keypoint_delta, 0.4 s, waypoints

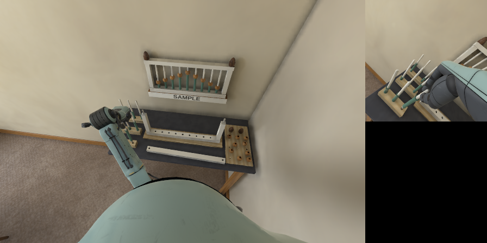R -320 658 483, -1 100 6, -4 -6 100, 0, tips 19 43 148, 22 67 150, 8 52 80, -13 49 72. Base. Head -9 53. Camera 1687, 0 79 61, 100 0 0

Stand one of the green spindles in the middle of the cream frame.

R521482504501499499501499499t501509498i502490496m500501496r500502496 B500500500 E500500
